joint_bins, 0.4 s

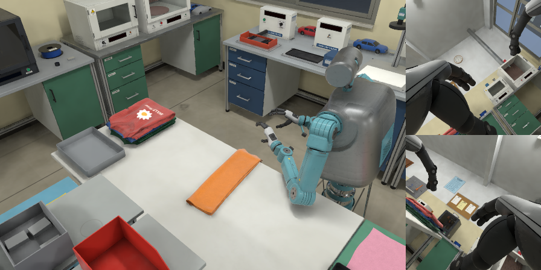R joints 40 45 -86 119 -74 -60 109, 468 -77 67, 82 33 -47, 43 18 88, 80, tips 15 -1 124, 21 94 126, 4 94 125. L joints 4 29 -41 119 -85 -26 99, 469 75 66, 82 -33 -47, -44 18 -88, 81, tips 15 1 125, 21 -94 125, 4 -95 125. Torso joints 249. Base. Camera -277 1422 1204, 53 -60 -60, -77 -63 -4

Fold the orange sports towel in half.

128 128 128 128 128 128 128 212 128 128 128 128 128 128 128 128 128 128 128 128 128 128 128 128 214 128 128 128 128 128 128 128 128 128 128 137 88 154
